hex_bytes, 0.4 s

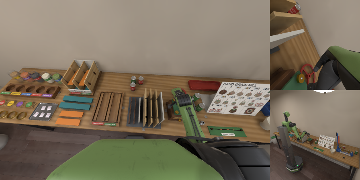R 326 628 328, 46 89 7, -15 0 99, 19, tips 15 23 124, 15 71 126, 6 43 74, -10 40 66. Base. Head 0 58. Camera 803, 0 85 53, 100 0 0

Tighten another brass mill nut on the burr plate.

8407F78817DD8007D8CC2800800800800800800800800800800800800800800800800800
